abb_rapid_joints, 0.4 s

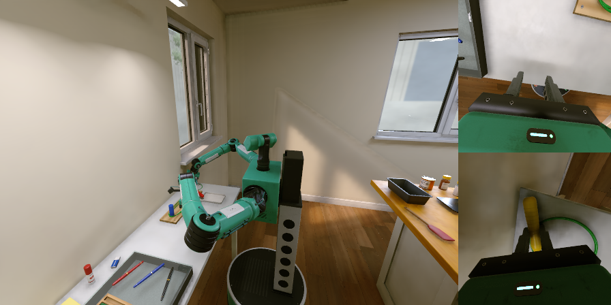R joints 109 41 -122 91 -91 54 116, 718 -261 819, 36 5 -93, -84 -41 -35, 21. L joints 143 70 -124 131 -67 91 57, 396 321 970, 1 -1 -100, 1 -100 1, 48. Torso joints 483. Base. Camera -66 1088 1606, 28 -91 -31, -96 -29 -1
T_ROB_R: MoveAbsJ [108.7,40.7,-122.4,90.6,-90.9,53.8,116.3], vmax, fine, tool0;
T_ROB_R: g_MoveTo 21.5;
T_ROB_L: MoveAbsJ [143.2,69.7,-124.2,131.1,-66.9,91.3,56.8], vmax, fine, tool0;
T_ROB_L: g_MoveTo 47.9;
Set_torso [483.3];
Set_base [0.0,0.0,0.0];

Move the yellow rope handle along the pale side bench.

T_ROB_R: MoveAbsJ [116.5,47.6,-125.3,104.6,-102.9,51.1,127.9], vmax, fine, tool0;
T_ROB_R: g_MoveTo 0.2;
T_ROB_L: MoveAbsJ [143.3,69.8,-124.1,131.1,-66.9,91.4,56.8], vmax, fine, tool0;
Set_base [-0.1,-0.1,0.0];
